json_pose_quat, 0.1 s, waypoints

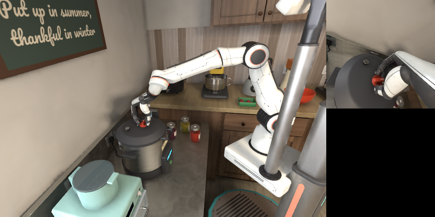R 462 546 1100, -1 1 -100, 93 36 0, 32, tips 17 34 176, 34 87 177, 9 87 176, -14 60 80, -31 59 72. Camera -333 824 1600, 79 -41 -45, -49 -87 -7
{"arm": {"position": [0.462, 0.546, 1.100], "rotation": [0.007, -0.568, -0.823, -0.002], "gripper": 0.032, "thumb": [0.017, 0.034, 0.176], "index": [0.034, 0.087, 0.177], "middle": [0.009, 0.087, 0.176], "ring": [-0.014, 0.060, 0.080], "little": [-0.031, 0.059, 0.072]}}

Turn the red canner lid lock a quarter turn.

{"arm": {"position": [0.462, 0.550, 1.099], "rotation": [0.001, -0.697, -0.717, -0.003], "gripper": 0.016, "thumb": [0.023, 0.060, 0.169], "index": [0.032, 0.077, 0.174], "middle": [0.008, 0.081, 0.173], "ring": [-0.014, 0.062, 0.079], "little": [-0.030, 0.059, 0.073]}}
